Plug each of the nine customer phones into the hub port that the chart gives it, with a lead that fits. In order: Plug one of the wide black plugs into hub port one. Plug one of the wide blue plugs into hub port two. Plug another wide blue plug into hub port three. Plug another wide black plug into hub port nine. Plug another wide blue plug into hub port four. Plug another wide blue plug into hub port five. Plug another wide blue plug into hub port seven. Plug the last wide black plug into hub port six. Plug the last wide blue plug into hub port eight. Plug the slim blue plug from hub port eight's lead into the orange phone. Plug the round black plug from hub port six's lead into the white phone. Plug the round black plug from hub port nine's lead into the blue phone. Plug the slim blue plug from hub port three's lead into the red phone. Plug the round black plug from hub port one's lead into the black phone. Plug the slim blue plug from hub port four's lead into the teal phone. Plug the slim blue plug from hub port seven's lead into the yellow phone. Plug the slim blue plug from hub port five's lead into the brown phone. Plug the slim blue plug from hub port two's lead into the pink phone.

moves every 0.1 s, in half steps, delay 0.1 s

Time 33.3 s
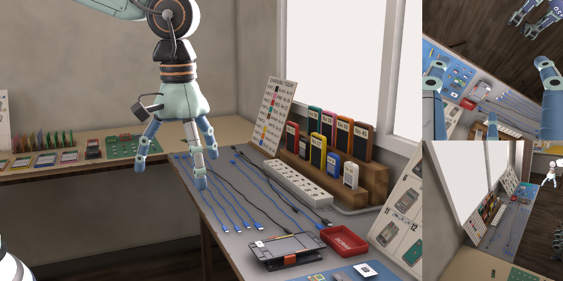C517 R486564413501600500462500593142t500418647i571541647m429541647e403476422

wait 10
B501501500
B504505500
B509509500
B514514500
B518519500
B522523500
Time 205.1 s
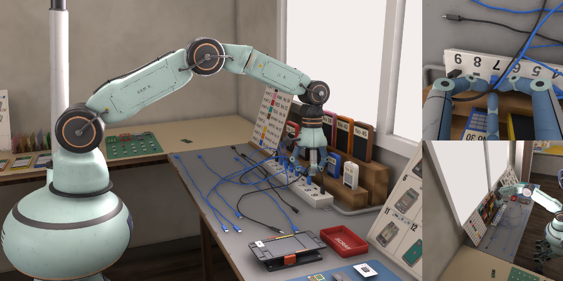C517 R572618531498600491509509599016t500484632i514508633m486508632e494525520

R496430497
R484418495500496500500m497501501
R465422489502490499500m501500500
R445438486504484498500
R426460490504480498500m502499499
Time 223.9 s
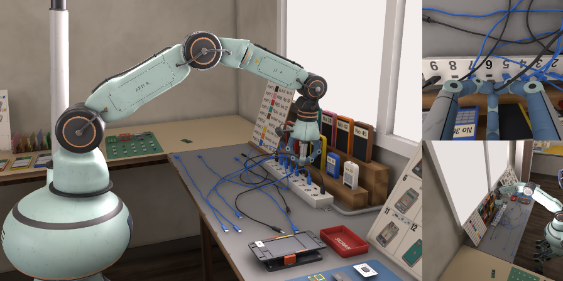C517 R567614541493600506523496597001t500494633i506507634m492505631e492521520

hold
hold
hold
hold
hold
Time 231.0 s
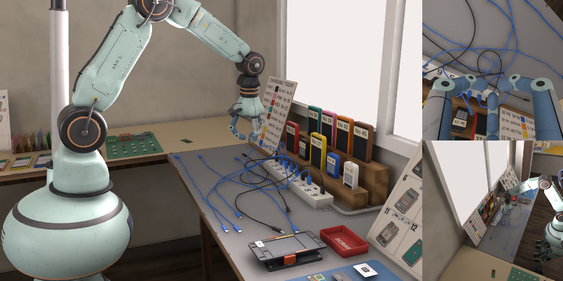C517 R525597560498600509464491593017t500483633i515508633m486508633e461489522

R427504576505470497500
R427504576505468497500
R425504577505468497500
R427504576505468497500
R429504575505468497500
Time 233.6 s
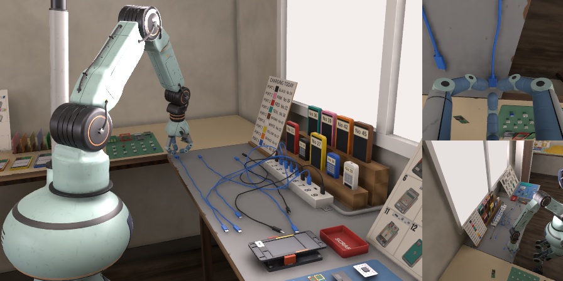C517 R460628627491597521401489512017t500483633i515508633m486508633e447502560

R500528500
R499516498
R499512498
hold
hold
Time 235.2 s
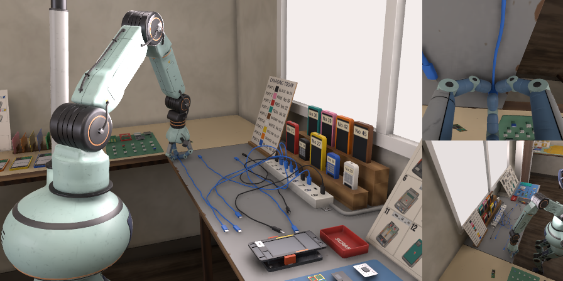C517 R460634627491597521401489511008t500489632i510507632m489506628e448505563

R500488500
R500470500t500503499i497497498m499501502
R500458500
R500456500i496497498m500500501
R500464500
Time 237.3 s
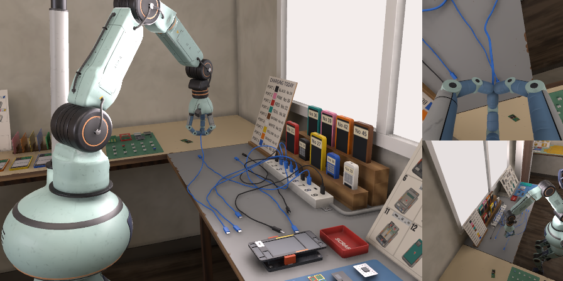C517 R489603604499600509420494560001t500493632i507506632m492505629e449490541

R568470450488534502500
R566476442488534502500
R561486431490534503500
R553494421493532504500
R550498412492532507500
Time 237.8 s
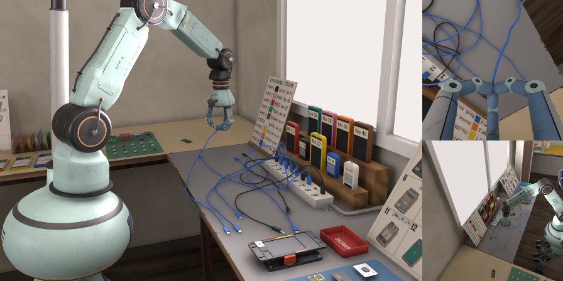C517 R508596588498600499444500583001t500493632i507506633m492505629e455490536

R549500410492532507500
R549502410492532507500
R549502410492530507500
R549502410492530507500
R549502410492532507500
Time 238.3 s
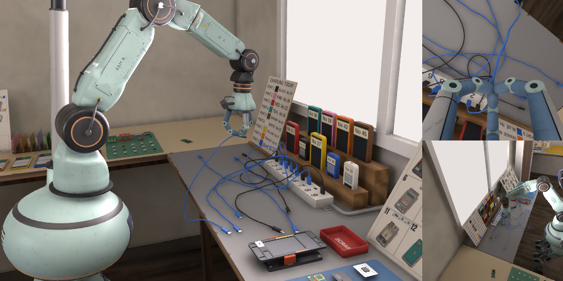C517 R521596563490599495471502596001t500493632i507506633m492505629e462491528

R549502410492532507500
R549502410492530507500
R549502410492530507500
R548502413492530507500
R547508414492530507500
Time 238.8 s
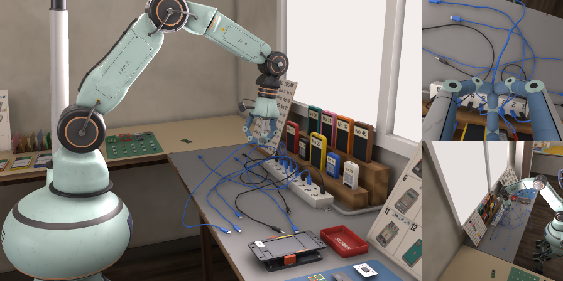C517 R535596538481598493500508600001t500493632i507506633m492505629e472497520

R545518419494528506500
R540540435495520503500
R534564454496510502500
R530582470
R528588480
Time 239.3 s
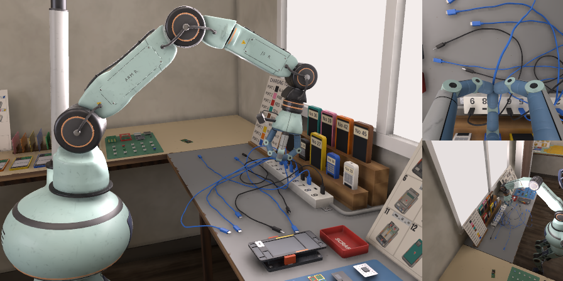C517 R546605519475596493521513597001t500493632i507506633m492505629e484508513

R526578488
R525564496499500498500
R524546503
R522528506500500496500
R520508507502500487500
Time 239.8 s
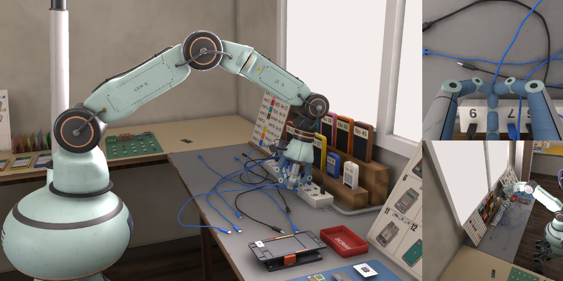C517 R554624516474596492521513597001t500493632i507506633m492505629e494522513

R519490506506500481500
R516484505509500475500
R519486506511500469500i494494495m501499500
R517488507510500467500t500504497i495495495
R514490504511500465500t500503498i497496497m499501501
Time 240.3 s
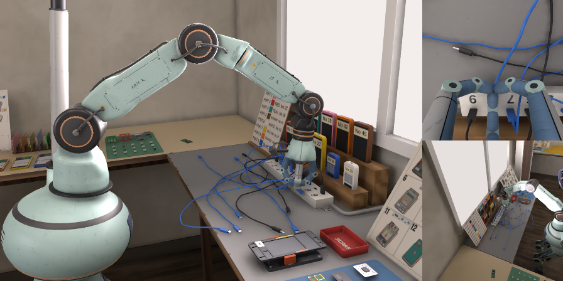C517 R560623518493600498523503597001t500493632i507507633m492505629e490515512

R511494503510500463500i497495497
R511496503511500465500m499500501
R512498505511500469500
R511498503507500476500
hold
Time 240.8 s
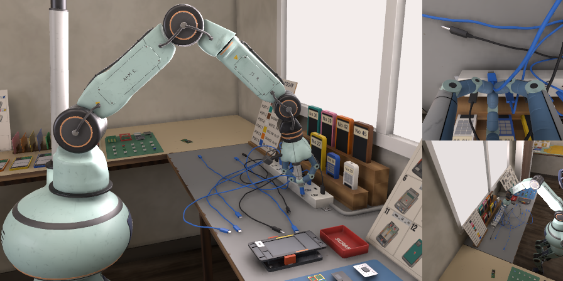C517 R564621519525597508522487597002t500492633i507507633m491505630e482505510

R498496501499500503500
R495488498495500516500
R495478498492500527500
R505472502492500532500t500504498i496495497m501500500
R519470506496500530500t500504497i495495496m501499499
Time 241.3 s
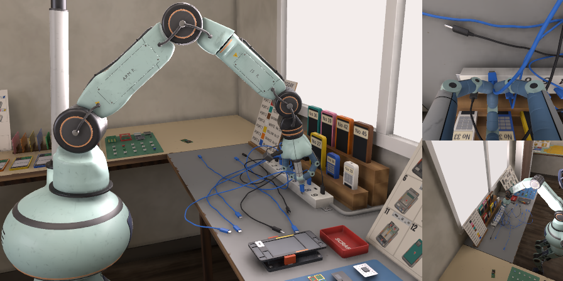C517 R563618519519598506522490597002t500492633i507507633m491505630e482505510

R535480511499500528500t500505497i494494495m502499498
R544492515502498524500t500505497i494494495m503498498
R539498513503498519500t500506496i493494494
R527500508504500512500m503498498
Rt500505497i494494495m502499499
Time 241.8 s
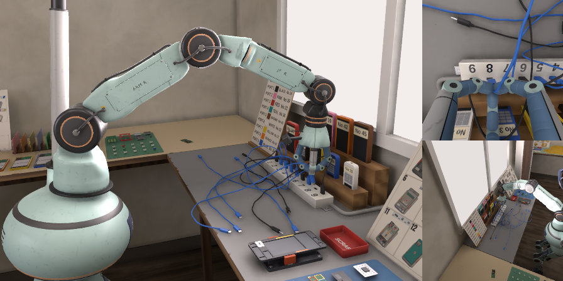C517 R571614522495600505523496597000t500494632i506506633m492504630e493521511

R503500501i495495496
Ri494494495
Rt500505497m503498498
Rt500506496i493494494
hold
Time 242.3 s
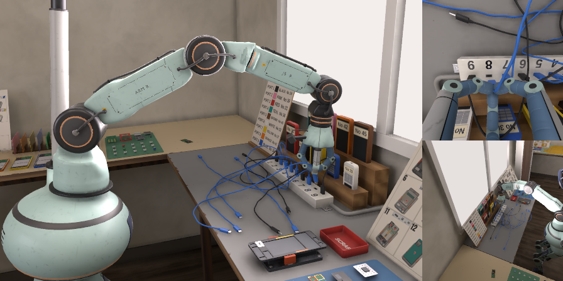C517 R573614523493600506523496597000t500494632i506506633m492505630e495524511

hold
hold
Ri493493494
hold
hold
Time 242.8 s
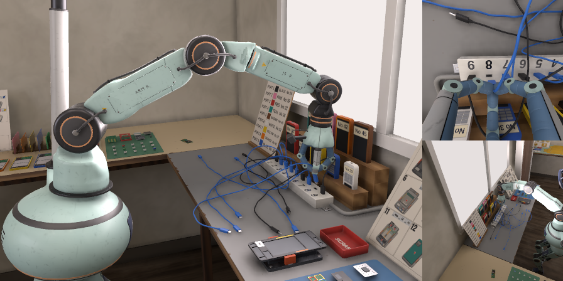C517 R573614523493600506523496597000t500494632i506506633m492505630e495524511

hold
hold
hold
hold
hold
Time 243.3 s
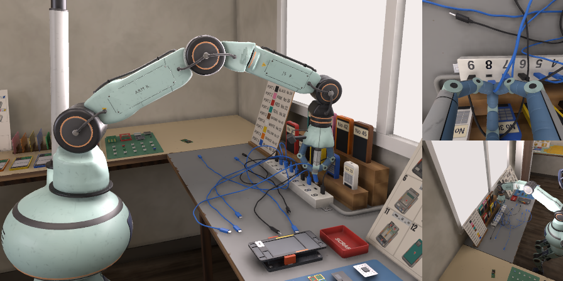C517 R573614523493600506523496597000t500494632i506506633m492505630e495524511

hold
hold
hold
hold
hold
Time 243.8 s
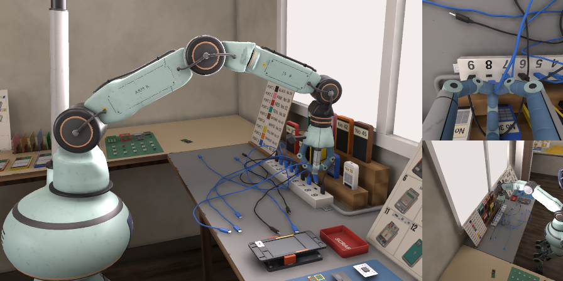C517 R573614523493600506523496597000t500494632i506506633m492505630e495524511

hold
hold
R499504498499500503500
R495508496
R494508494
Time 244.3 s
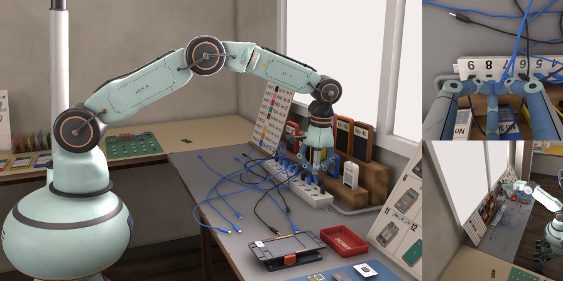C517 R573614523493600506523496597000t500494632i506506633m492505630e495524511

R495506496501500502500
R498506496
R499508498
R500508500
R500508500m504498497
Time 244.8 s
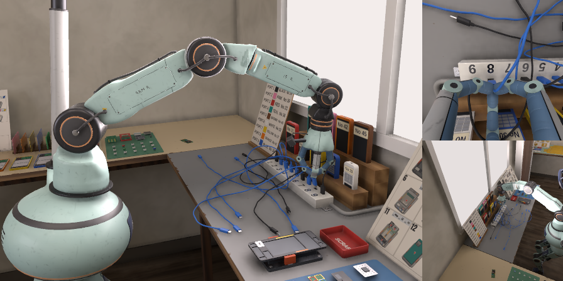C517 R572616522491599506523496597000t500494632i506506633m492505630e495525510

R500506500t500505497i494494495m503498498
R500506500t500503498i497495497m501500500
R503506501m500500501
R507504501
R508504502t500504498i496495497m501499499
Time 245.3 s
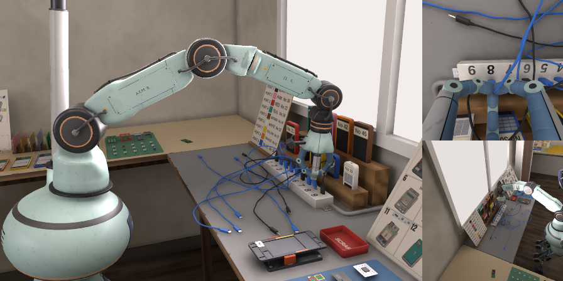C517 R572618522491599506523496597000t500494632i506506633m492505631e496526511

R508504502i495495496m502499498
R508504502t500505497i495494496m503498498
R507506501i494494495m503498498
R504510500t500506496i493493494m504498497
R503512501
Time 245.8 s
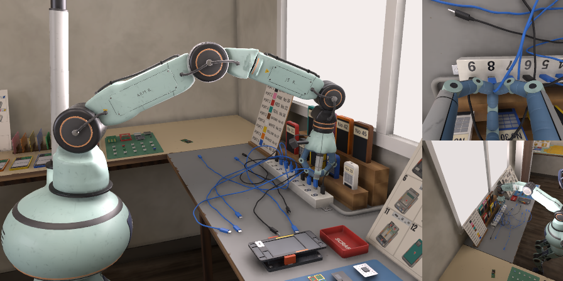C517 R574618522491599506523496597000t500494632i506506633m492505630e497528511

hold
R501510502498500501500
hold
hold
R499508498
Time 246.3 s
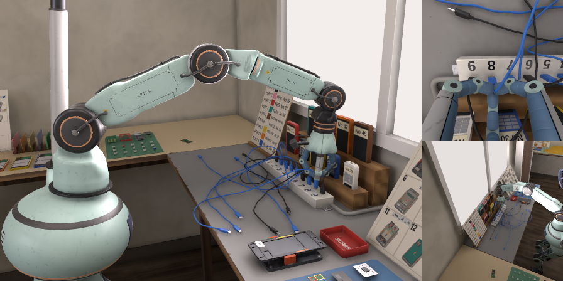C517 R574618522491599505523497597000t500494632i506506632m492505630e497529511

R497510499
R497514499
R500518500
R500522500
R500526500
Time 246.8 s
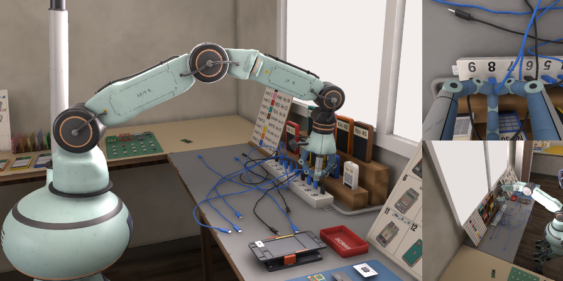C517 R574619522492599505523497597000t500494632i506507632m492505630e497529511

hold
hold
hold
R500508500
R500500500m503498499
R500498500t500502499i497495497m501499500
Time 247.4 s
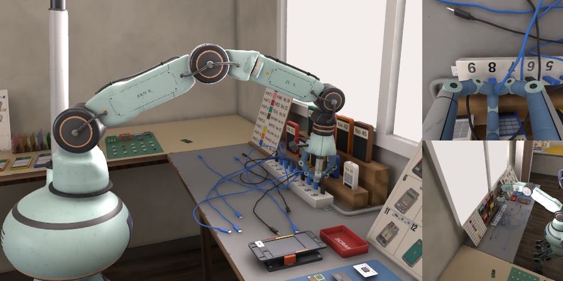C517 R574620522491599505523497597000t500494632i506507632m492505630e497529511

Rt500495500i504499499m497501501
Rt500490500i508502500m494503502
Rt500490501i509502501
Rt500493501i507502501
Rt500498501i503501501m498502501
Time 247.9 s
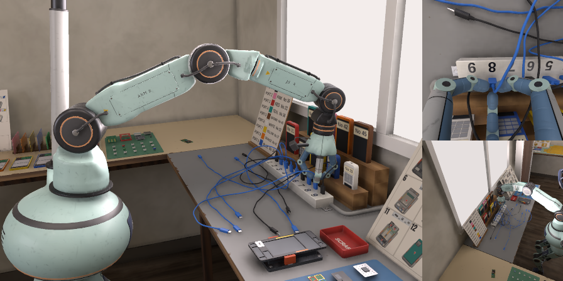C517 R574620522491599505523497597014t500484632i513508632m487507632e497529511

Rm498501501
hold
Ri499500500
hold
Rt500500499m499501500
hold
R500498500t500501500m501500500
R496490500t500503499i497498498m504498498
R487478498t500502500i498499500m503498500
R468468492t500502499i497498499m502498499
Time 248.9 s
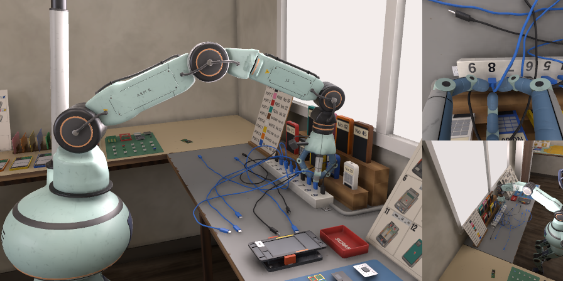C517 R573618522491599505523497597013t500485632i513507632m487508632e497528511

R449462485t500499501i501500501m499500501
R430458479t500500501i500500501m500500501
R419458476
R416452475
R419448476
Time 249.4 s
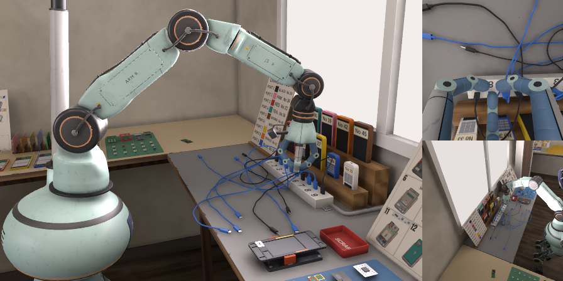C517 R556607516492600506523497597012t500486633i512507633m487507633e485508509

R421444476
R421442476m500500499
R421442476
R421444476
R425446479
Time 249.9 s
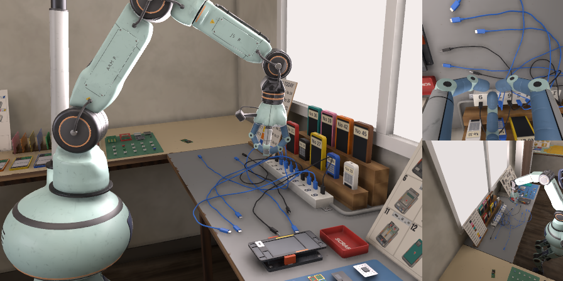C517 R534592510492600505523496597012t500486633i512507633m488507632e465489506

R432450480
R451462485
R468476492
R486490496
hold
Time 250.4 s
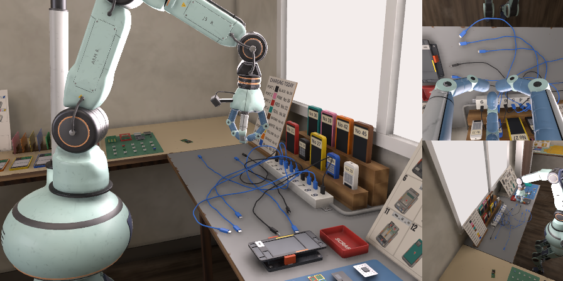C517 R520582506492600505523497597012t500486633i512507633m488507632e448480505

hold
R500500500
hold
B505504500
B515511500
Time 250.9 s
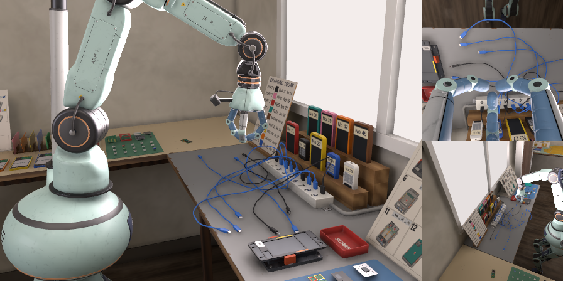C517 R520582506491599505523497597012t500486633i512507633m488507632e448480505

B525519500
B533525500
B539529500
R500500500 B543531500
B542531500
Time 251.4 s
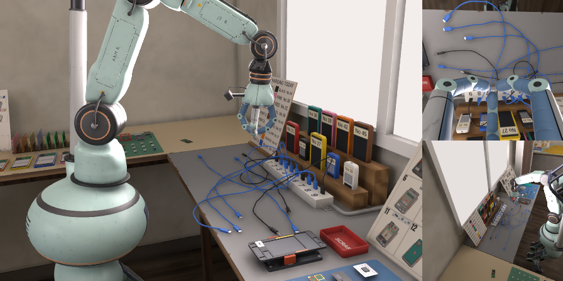C517 R531582523491599505523497597012t500486633i512507633m488507632e457480520

B539529500
B533525500
B526520500
B517513500
B508505500
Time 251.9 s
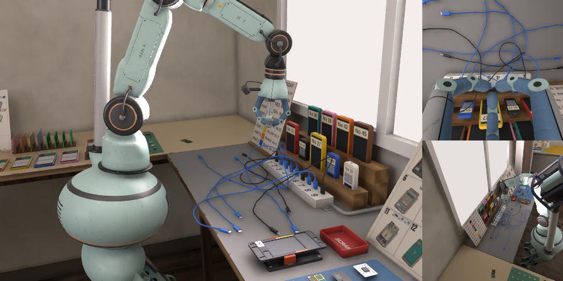C517 R543582544491599505523497597012t500486633i512507633m488507632e470480542

hold
R497500495502500499500
R499500498
hold
hold
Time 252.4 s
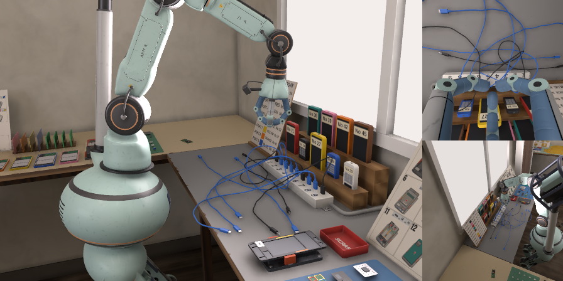C517 R544582544491599506523496597012t500486633i512507633m488507632e472480543

hold
hold
R500504500
R498516501e500516500
R497532499e498536501
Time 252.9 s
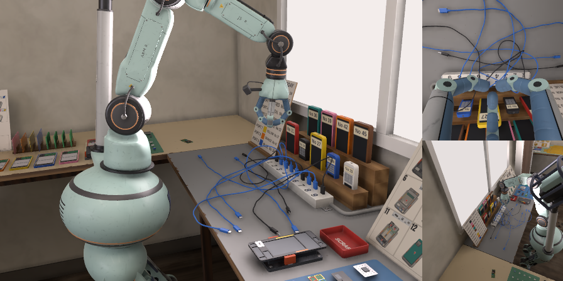C517 R544582544491599506523497597012t500486633i512507633m488507632e472480543

R496544497e498550501
R499548498500500500500e501550502
R503548501e503548501
R504542503e498544501
R501540502e498542501
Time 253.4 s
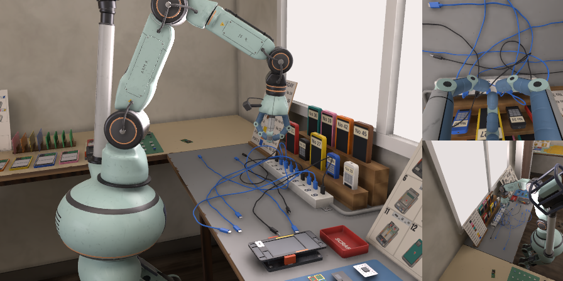C517 R544595544491599505523497597012t500486633i512507633m488507632e472491544

R500538500e498540501
R500536500e498538501
R502538499e498538501
R502530499e496536500
R500514500e494524501
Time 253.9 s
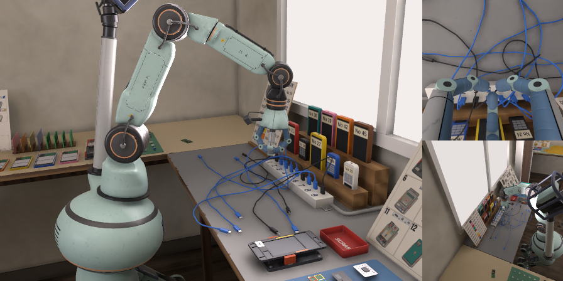C517 R544606544491599505523497597012t500486633i512507633m488507632e472503544

hold
hold
hold
hold
R491502487501504497500
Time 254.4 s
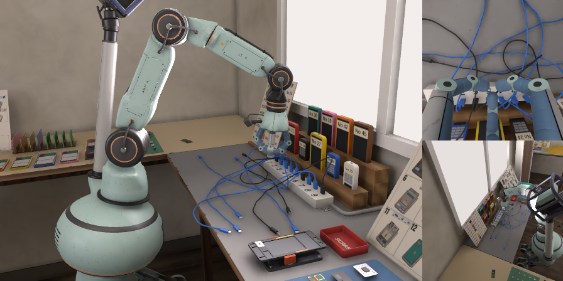C517 R544606544491599505523497597012t500486633i512507633m488507632e471506544

R480502472500510496500
R464500449498518492500
R453500430497526490500
R443500419497530490500
R440500414495530491500
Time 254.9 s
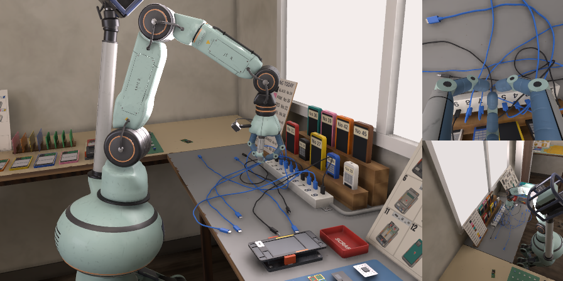C517 R535607531498600506538495592012t500486633i512507633m488507632e463502543

R440500414494530489500
R442500413494532489500
R441500411495532491500
R440502414495532491500
R441508416494532489500
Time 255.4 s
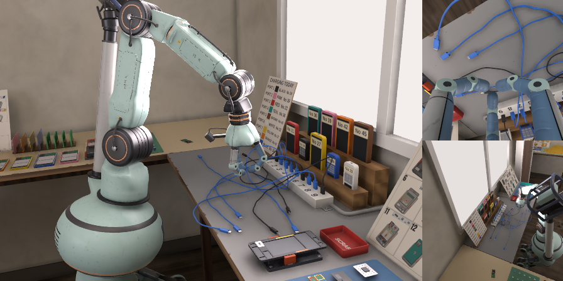C517 R519607506510600502563493577012t500486633i512507633m488507632e451499544

R445516418494532489500
R447532422493532492500
R451548426492530493500
R460558438492526493500
R466562450493522495500
